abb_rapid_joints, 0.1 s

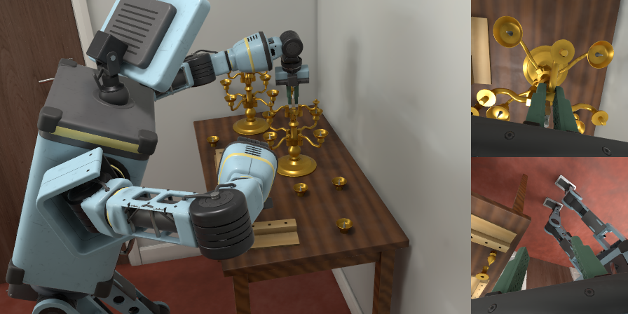R joints 132 48 -106 128 -64 73 -60, 333 -146 253, -25 20 -95, -72 -70 4, 60. L joints 110 42 -71 47 71 -98 82, 635 485 253, 3 10 -99, 98 -18 1, 11. Torso joints 432. Base. Camera 249 -1234 1055, 9 86 -50, 99 -14 -8
T_ROB_R: MoveAbsJ [132.0,47.8,-105.8,128.0,-64.4,73.1,-59.8], vmax, fine, tool0;
T_ROB_R: g_MoveTo 59.8;
T_ROB_L: MoveAbsJ [109.6,41.7,-70.9,46.6,70.6,-98.2,82.1], vmax, fine, tool0;
T_ROB_L: g_MoveTo 11.2;
Set_torso [431.8];
Set_base [0.0,0.0,0.0];

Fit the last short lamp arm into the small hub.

T_ROB_L: MoveAbsJ [109.2,41.8,-70.8,47.1,70.6,-98.0,82.5], vmax, fine, tool0;
T_ROB_L: g_MoveTo 0.2;
Set_base [0.0,-0.1,0.0];
